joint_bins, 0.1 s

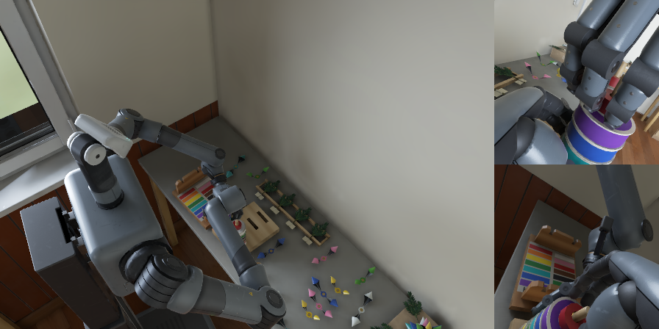R joints 44 35 -75 120 43 -55 13, 377 107 198, 0 0 -100, 20 98 0, 43, tips 16 17 123, 26 76 124, 6 77 124, -15 77 121. L joints 26 58 -58 91 139 -51 -35, 386 110 115, -60 -62 -50, -71 70 -1, 52, tips 17 -11 124, 26 -79 125, 6 -80 125, -15 -73 121. Torso joints 795. Camera 68 -662 1479, 29 55 -78, 88 -48 -1

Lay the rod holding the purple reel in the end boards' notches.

128 128 128 128 128 128 128 115 128 128 128 128 128 128 128 128 128 128 128 128 128 127 128 127 128 128 128 99 128 128 128 128 128 128 128 128 128 128 128 128 128
